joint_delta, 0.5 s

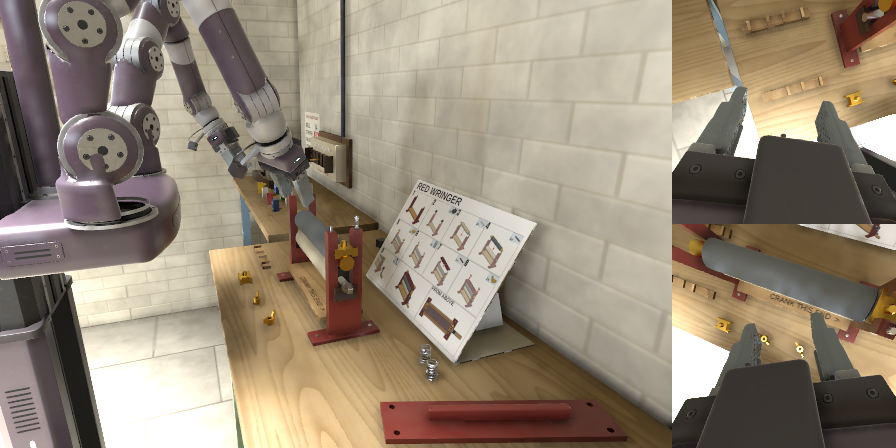R joints -11 1 23 131 -84 -17 71, 384 -58 291, 37 37 -85, 50 -85 -15, 52. L joints 59 22 4 129 -119 -38 43, 328 399 276, 49 -23 -84, -43 -90 0, 72. Torso joints 797. Base. Camera 184 -898 499, 31 90 -30, 95 -32 -1

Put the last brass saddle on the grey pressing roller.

R442554616396545397302500 L500501500500500500500500
